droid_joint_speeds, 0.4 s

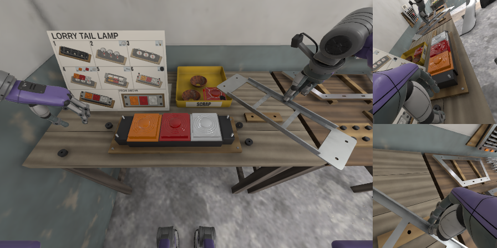R joints 138 65 -122 101 -104 76 -92, 508 -363 104, -17 22 -96, 62 -74 -27, 0, tips 15 39 124, 23 52 124, 6 53 125, -10 42 56. L joints 139 90 -117 108 120 -65 -58, 398 340 113, 0 0 -100, -37 93 0, 38, tips 15 -20 125, 24 -73 125, 6 -73 125, -10 -40 66. Torso joints 442. Base. Head 0 54. Camera 155 0 436, 58 0 -81, 0 -100 0

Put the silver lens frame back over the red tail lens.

[-0.08, -0.24, 0.10, 0.30, -0.04, -0.07, -0.03, 1.00, 0.000, 0.000, 0.000, 0.000, 0.000, 0.000, 0.000, 0.000, 0.000, 0.000, 0.000, 0.000, 0.00, 0.00, 0.00, 0.00, 0.00, 0.00, 0.00, 0.61, 0.000, 0.000, 0.000, 0.000, 0.000, 0.000, 0.000, 0.000, 0.000, 0.000, 0.000, 0.000, 0.001, 0.000, 0.000, 0.000, 0.00, 0.00]
